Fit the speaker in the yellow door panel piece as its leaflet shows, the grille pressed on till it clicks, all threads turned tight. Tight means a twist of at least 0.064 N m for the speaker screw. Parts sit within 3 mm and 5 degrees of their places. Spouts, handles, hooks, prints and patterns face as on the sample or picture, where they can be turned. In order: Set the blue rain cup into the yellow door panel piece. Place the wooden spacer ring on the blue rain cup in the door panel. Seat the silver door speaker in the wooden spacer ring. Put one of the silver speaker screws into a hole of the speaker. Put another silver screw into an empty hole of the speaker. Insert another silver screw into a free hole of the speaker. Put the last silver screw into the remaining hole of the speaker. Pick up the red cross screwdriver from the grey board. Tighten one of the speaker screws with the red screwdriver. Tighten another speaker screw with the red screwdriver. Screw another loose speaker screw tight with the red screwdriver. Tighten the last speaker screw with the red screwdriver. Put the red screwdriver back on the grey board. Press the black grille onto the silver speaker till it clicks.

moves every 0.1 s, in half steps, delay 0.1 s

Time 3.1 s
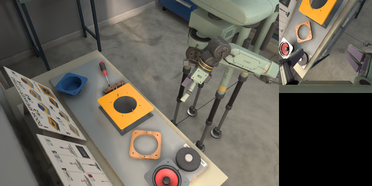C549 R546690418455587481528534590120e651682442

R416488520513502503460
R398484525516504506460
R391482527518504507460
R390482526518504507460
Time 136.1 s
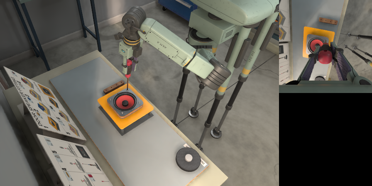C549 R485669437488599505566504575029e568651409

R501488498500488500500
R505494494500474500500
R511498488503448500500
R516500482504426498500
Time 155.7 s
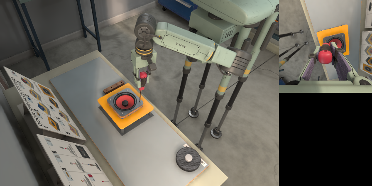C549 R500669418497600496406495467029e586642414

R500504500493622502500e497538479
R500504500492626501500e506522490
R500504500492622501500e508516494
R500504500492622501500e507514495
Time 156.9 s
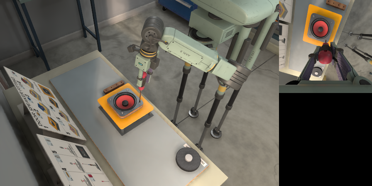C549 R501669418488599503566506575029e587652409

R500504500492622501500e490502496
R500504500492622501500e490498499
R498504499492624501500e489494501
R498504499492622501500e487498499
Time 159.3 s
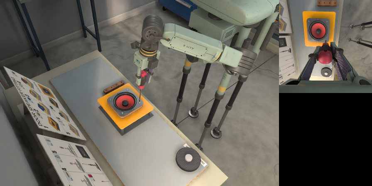C549 R501668418488599503570506572029e592642416

R500500500510376498500e500492506
R500500500510374498500e498490506
R500500500508376499500e493494502
R499500502508374499500e490500496
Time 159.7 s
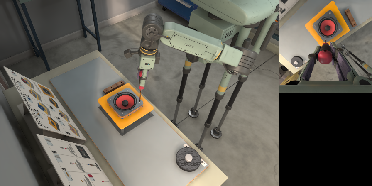C549 R501668418488599499488500599029e592641416

R500500500507376498500e486502495
R500500500508376497500e483502496
R500500500510376498500e486496501
R500500500508374499500e489492504
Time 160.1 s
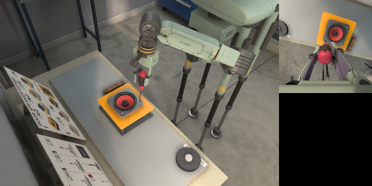C549 R501668418492600495415496553029e589641415

R500500500508374499500e489496501
R500500500508382499500e489500498
R500500500506426500500e491502498
R500500500501470498500
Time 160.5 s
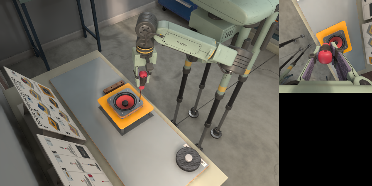C549 R500668418496600496405495468029e587641416

R500498500500494500500
hold
hold
R500508500
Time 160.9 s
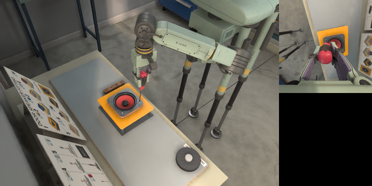C549 R500668418497600497411496455029e586641416

R500514500500508500500
R500512500497548500500
R500504503494594500500
R499504502492618501500
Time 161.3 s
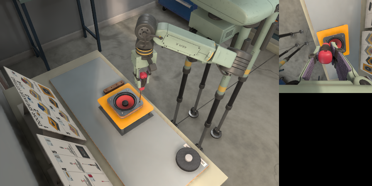C549 R501669418496600496406495468029e586643414

R500504500492626501500e496540478
R500504500493624502500e506522490
R501504498493624502500e511516494
R500504500492624501500e511510496
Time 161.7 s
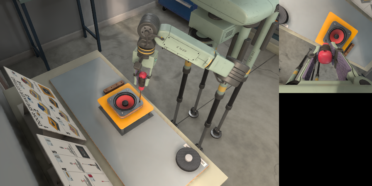C549 R500669418492600495413495550029e585650410

R500504500492624501500e505514494
R500504500492624501500e502514494
R500504500492626501500e505508497
R500504500492624501500e506498502
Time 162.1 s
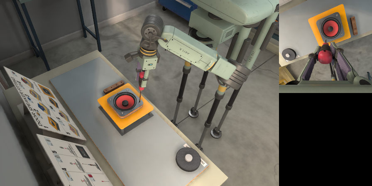C549 R501669418488599498483500599029e587652409

R500504500492622501500e503502500
R500504500492624501500e494506498
R500504500492624501500e496500499
R500504500492624501500e493498499
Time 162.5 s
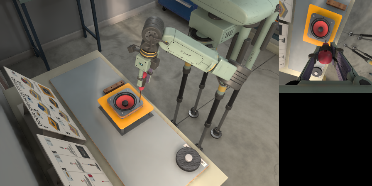C549 R501669418487599503565506575029e587653409

R498504499492624501500e487502497
R498504499492622501500e487498499
R500504500492622501500e489494501
R500504500492624501500e487498499
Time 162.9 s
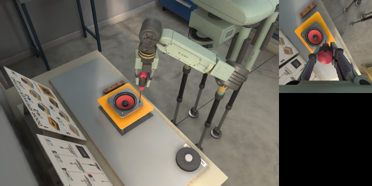C549 R501669418491599506600509497029e585652409

R500504500492626501500e489496501
R500504500492624501500e492492503
R499504502492618501500e487500499
R499504502494574500500
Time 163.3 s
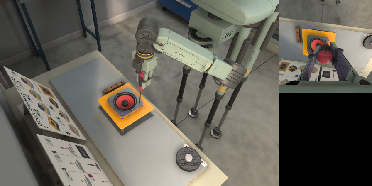C549 R501670418496600505561507421029e583651409

R498504499498530499500
hold
R500504500
R500502500500494500500
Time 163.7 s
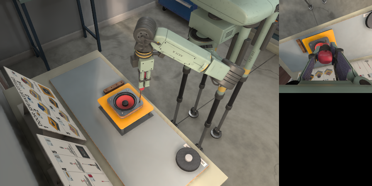C549 R501669418498600504532504405029e581652409

R500494500503460500500
R500484500507420498500e521460521
R500484500508394499500e532448530
R501492498508382499500e538450533
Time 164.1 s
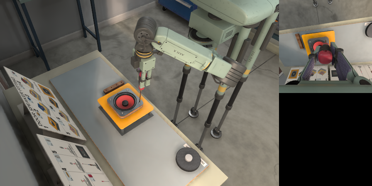C549 R500668418497600505557506418029e583648411

R501500498508378499500e531472522
R502500501508374499500e520494507
R502500501508376499500e516500503
R500500500508376499500e514498505
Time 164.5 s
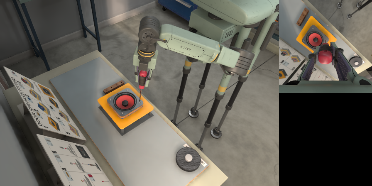C549 R501668418492599506599509491029e589642415

R500500500510378498500e510502501
R500500500510378498500e505506497
R500500500510376498500e503506497
R500500500507378498500e505496504
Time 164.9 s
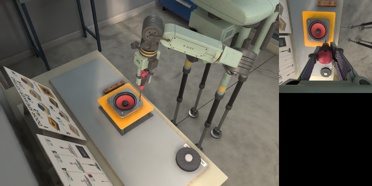C549 R501668418488599504569506572029e592642416

R500500500507374498500e503492505
R500500500508376499500e497494503
R500500500508374499500e493500499
R500500500508376499500e487502497
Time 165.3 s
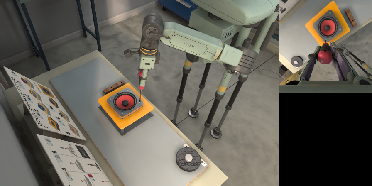C549 R501668418488599498487500599029e592641416

R500500500510374498500e486502495
R500500500510376498500e487494499
R500500500508376499500e487492502
R499500502507376498500e486496501
